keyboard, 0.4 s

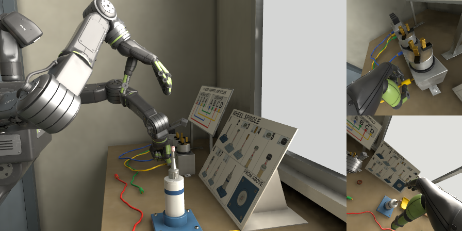R -79 50 785, 0 100 0, 98 0 20, 96, tips 15 -12 123, 21 106 124, 4 106 125, -13 107 122, -28 104 102. L -31 380 1138, 21 98 -2, 25 -8 -97, 1, tips 18 -35 106, 19 -58 108, 7 -45 63, -10 -43 56, -22 -42 51. Base. Camera 418, 0 15 99, 100 3 0

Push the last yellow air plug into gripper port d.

L> d10 w2 x1
